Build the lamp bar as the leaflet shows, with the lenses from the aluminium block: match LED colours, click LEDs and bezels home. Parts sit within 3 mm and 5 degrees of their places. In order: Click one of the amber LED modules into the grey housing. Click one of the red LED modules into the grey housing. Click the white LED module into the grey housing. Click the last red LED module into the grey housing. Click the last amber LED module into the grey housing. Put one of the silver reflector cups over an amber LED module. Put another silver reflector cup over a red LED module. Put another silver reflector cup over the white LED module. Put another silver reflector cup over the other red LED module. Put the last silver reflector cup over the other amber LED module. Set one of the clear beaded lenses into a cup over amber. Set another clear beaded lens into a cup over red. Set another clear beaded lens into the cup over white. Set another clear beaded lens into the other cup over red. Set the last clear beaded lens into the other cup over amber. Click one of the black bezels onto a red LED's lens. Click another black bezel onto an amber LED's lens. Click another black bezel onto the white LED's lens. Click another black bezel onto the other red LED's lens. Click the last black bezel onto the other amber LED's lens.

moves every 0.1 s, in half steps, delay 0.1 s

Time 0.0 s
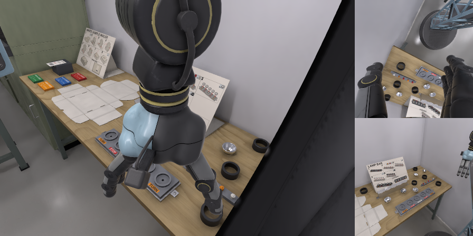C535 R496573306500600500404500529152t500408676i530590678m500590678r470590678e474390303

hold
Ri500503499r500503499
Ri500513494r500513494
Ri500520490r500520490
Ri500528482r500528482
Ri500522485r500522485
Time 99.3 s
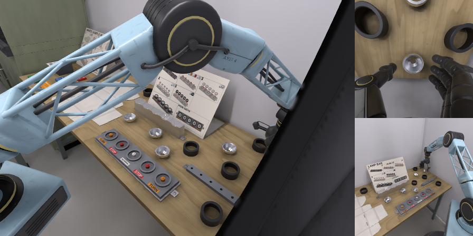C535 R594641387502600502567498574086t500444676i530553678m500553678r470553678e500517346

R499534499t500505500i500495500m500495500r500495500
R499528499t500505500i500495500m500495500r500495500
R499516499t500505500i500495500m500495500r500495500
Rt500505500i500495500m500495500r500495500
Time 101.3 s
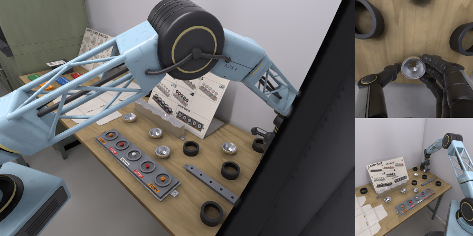C535 R594647387502600502567498574061t500456676i530526678m500540678r470525678e501520346

Rt500502500i500499500r500500499
Rt500506499i500498499m500498499r500500499
Rt500510499i500496499m500496500r500498499
Rt500510498m500495499r500496499
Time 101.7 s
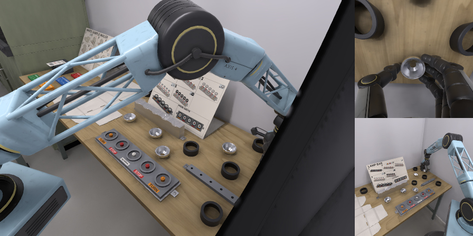C535 R594647387502600502567498574059t500456676i530525678m500539678r470525678e501520346

Ri500495499r500495499
R500490500i500494499m500494499r500494499
R500474500
R487458499r500495499
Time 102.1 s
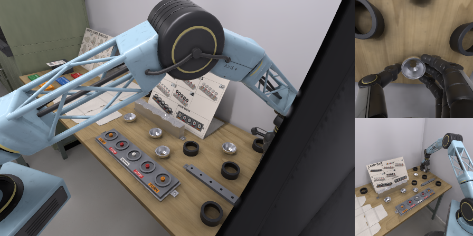C535 R594646387502600502567498574058t500458676i530525678m500538678r470524678e500518346

R463450495
R435454490
R414466486e452418478
R398478482
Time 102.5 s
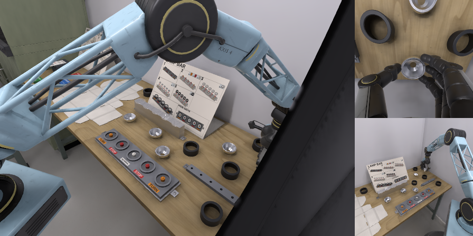C535 R582637385503600502567497574058t500457676i530525678m500538678r470524678e493505343

R391486480
R389488482
R388490483
R389490482
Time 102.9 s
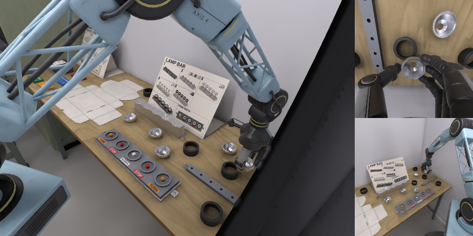C535 R563635382503600502567497574058t500457676i530525678m500538678r470524678e481490341

R388490480
R388490480
R389490479
R389490482
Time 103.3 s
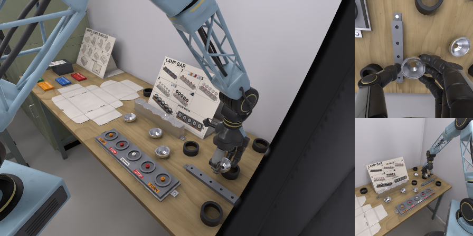C535 R540633378503600502567497574058t500457676i530525678m500538678r470524678e468478339

R389490482
R389490482
R391490480
R392490482
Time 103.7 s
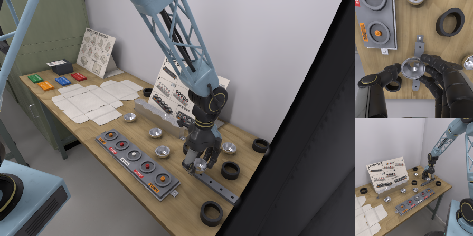C535 R518631374503600502568497574058t500457676i530525678m500538678r470524678e455469337

R394494483
R402502483
R415516484
R440526490
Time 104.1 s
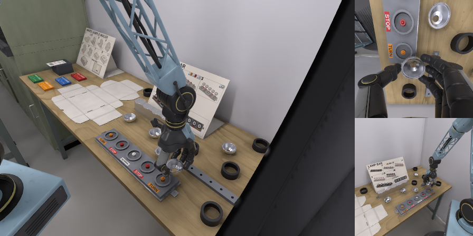C535 R495632370503600502568497574058t500457676i530525678m500538678r470524678e444463336

R470532496
R492526500
hold
hold
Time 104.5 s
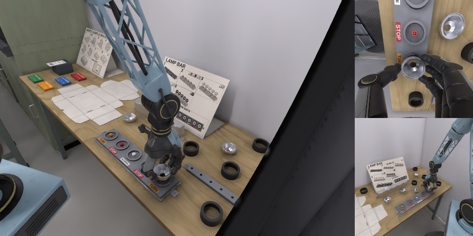C535 R491637370502600502567497574058t500457676i530525678m500538678r470524678e446465338

hold
hold
hold
hold
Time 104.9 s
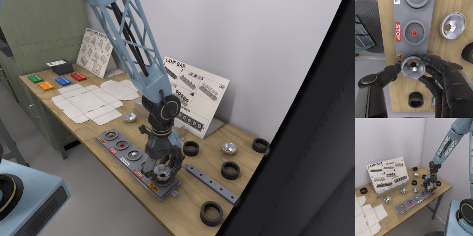C535 R491636370502600502568497574058t500457676i530525678m500538678r470524678e446465338

hold
R500508500
R501514499
R501518499
R500518500
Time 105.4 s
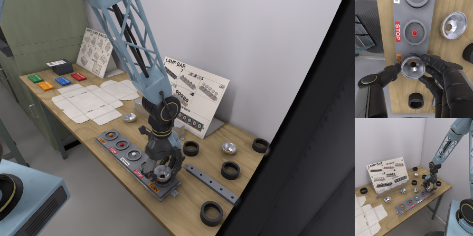C535 R491638370502600502567498574058t500457676i530525678m500538678r470524678e448466339

R500518500
R500516500
hold
hold
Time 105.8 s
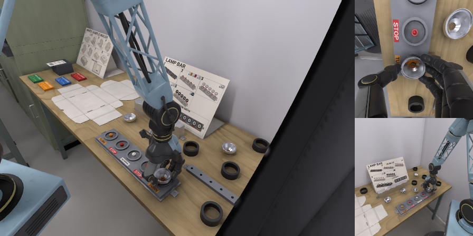C535 R492642370502600502568498574058t500457676i530525678m500538678r470524678e451468341

hold
hold
Rt500507499i500496498m500497499r500497499
R499498501t500502500i500499500m500499500r500499500
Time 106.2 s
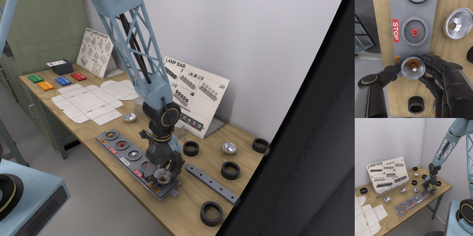C535 R492642370502600502568497574058t500457676i530525678m500538678r470524678e451468341

Rt500499500i500501500m500501500r500501500
R500498500
Rt500499500i500501500m500501500r500501500
Rt500499500i500501500m500501500r500501500
Rt500497500i500503500m500503500r500504500
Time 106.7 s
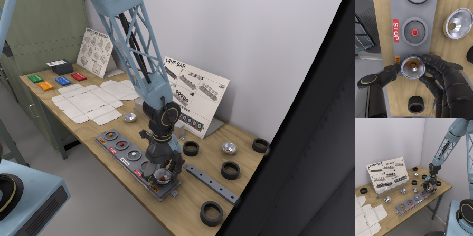C535 R491642370502600502567497574061t500455676i530526678m500539678r470525678e450468341

Rt500493500i500510500m500507500r500510500
Rt500490500i500515500m500510500r500516500
Rt500489500i500520500m500512500r500520500
Rt500488500i500519500m500512500r500520500
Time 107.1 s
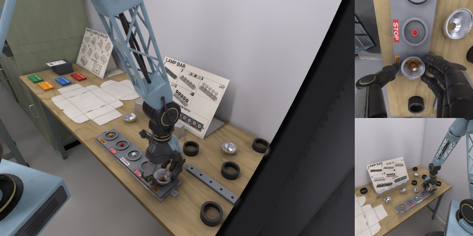C535 R491641370502600502568497574075t500449676i530537679m500547678r470536678e450468341

Rt500492500m500508500
Rt500496500m500503500
R500490500t500499500m500499500
R500474500t500502500m500498500
